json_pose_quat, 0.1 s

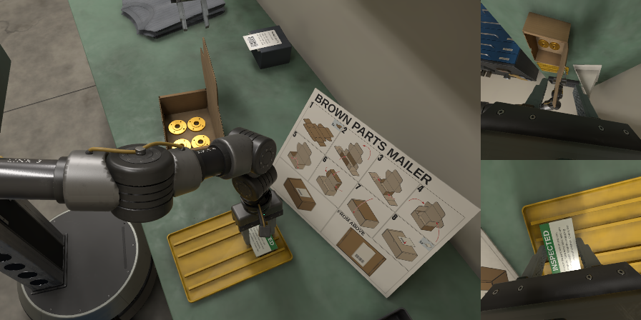R 651 -319 24, 4 -20 -98, -98 -18 0, 57. L 606 234 245, -1 -79 -61, 100 0 0, 50. Base. Camera 520 -661 899, 13 54 -83, 97 -23 0
{"right": {"position": [0.651, -0.319, 0.024], "rotation": [0.067, 0.764, -0.636, 0.080], "gripper": 0.057}, "left": {"position": [0.606, 0.234, 0.245], "rotation": [0.309, 0.636, 0.634, -0.313], "gripper": 0.050}, "base": [0.000, 0.000, 0.000]}

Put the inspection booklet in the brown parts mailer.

{"right": {"position": [0.646, -0.314, 0.054], "rotation": [0.063, 0.780, -0.616, 0.085], "gripper": 0.047}, "left": {"position": [0.606, 0.234, 0.246]}}
